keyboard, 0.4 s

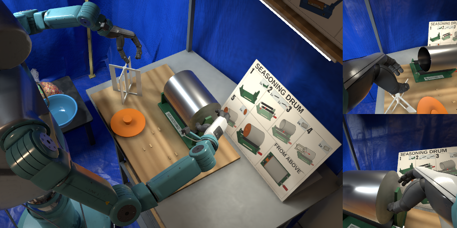R 148 1080 780, -23 60 77, 85 -26 45, 70, tips 15 5 124, 21 89 126, 4 89 125. L -132 1012 1013, 30 79 -54, -74 -17 -65, 36, tips 15 -21 124, 21 -72 126, 4 -72 126. Base. Camera 1234, 1 80 60, 100 -1 0

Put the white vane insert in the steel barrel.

L> a26 f7 w6 i14 e7 l3 x1
